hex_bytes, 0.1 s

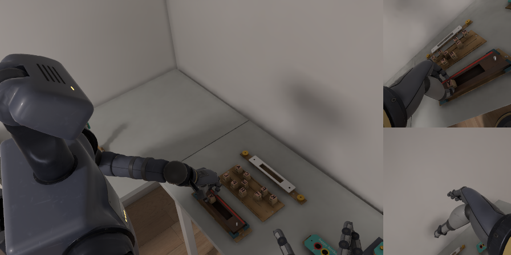R 146 573 332, 9 -3 100, 98 -20 -9, 96, tips 15 -12 123, 21 106 124, 4 106 125, -13 107 122, -28 104 102. L -49 1009 753, 1 100 1, -81 1 -59, 15, tips 15 -26 124, 15 -68 126, 7 -44 73, -10 -41 65, -22 -40 59. Camera 1878, -8 67 74, 99 12 0

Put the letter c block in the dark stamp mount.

8008008008008008000008008008008008008008008008008008008008008008007FF7887AB800800800D8280080080080080080080080080080480E807800800800
